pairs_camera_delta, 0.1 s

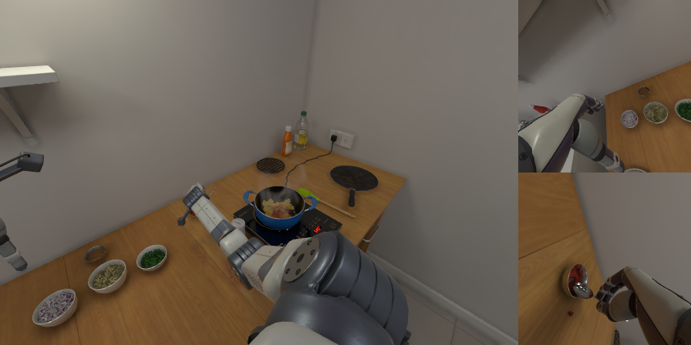R -249 126 961, 33 33 88, -78 -43 45, 2, tips 15 39 125, 24 55 125, 6 55 126, -11 43 57, -22 41 52. L -468 145 386, 0 84 55, 89 25 -38, 96, tips 15 12 123, 21 -106 124, 4 -106 125, -13 -107 122, -28 -104 102. Base. Head -63 33. Camera 1499, 0 -84 -55

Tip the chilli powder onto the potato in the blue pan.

R: position x=+0 y=+7 z=+2 rotation rx=-4.1 ry=-1.9 rz=+3.0 grip=-2 thumb thumb_x=+0 thumb_y=+10 thumb_z=-3 index index_x=-1 index_y=-4 index_z=-2 middle middle_x=-1 middle_y=-6 middle_z=-3 ring ring_x=+0 ring_y=+0 ring_z=+0 little little_x=+1 little_y=+0 little_z=+0 | L: position x=+0 y=+0 z=+0 | base forward=+0 left=+0 turn_left=+0.0
